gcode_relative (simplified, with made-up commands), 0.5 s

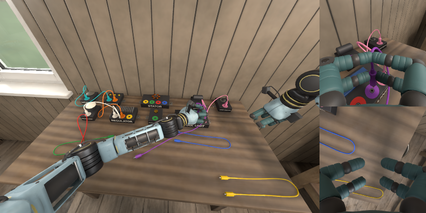R 483 -375 146, 17 6 -98, 34 -94 0, 22, tips 19 -19 109, 19 20 109, -19 19 109, -19 -20 109. L 585 -164 113, 68 -72 -14, -72 -69 0, 0, tips 19 3 107, 19 -6 107, -19 -11 106, -19 11 106. Base. Camera 137 4 528, 73 6 -68, 8 -100 0

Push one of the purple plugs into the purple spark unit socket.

T2 G91 G1 X2.5 Y-2.4 Z-4.0
